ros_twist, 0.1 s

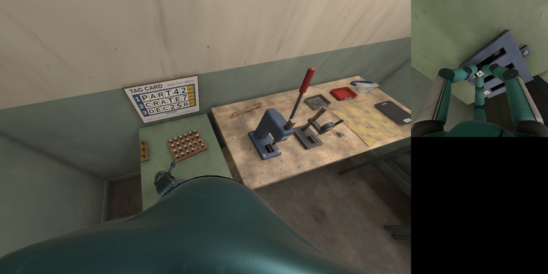R 250 233 53, 0 4 -100, -70 -72 -3, 11, tips 0 -14 152, 12 7 152, -12 7 152. Base. Camera 99 8 844, 53 7 -84, 12 -99 0

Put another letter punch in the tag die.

twist: {linear: {x: 0.004, y: 0.001, z: -0.014}, angular: {x: 0.00, y: 0.00, z: 0.00}}
gripper: {position: 0.000}
thumb: {thumb_x: 0.000, thumb_y: 0.000, thumb_z: 0.000}
index: {index_x: 0.000, index_y: 0.000, index_z: 0.000}
middle: {middle_x: 0.000, middle_y: 0.000, middle_z: 0.000}
cmd_vel: {linear: {x: 0.000, y: 0.000}, angular: {z: 0.00}}
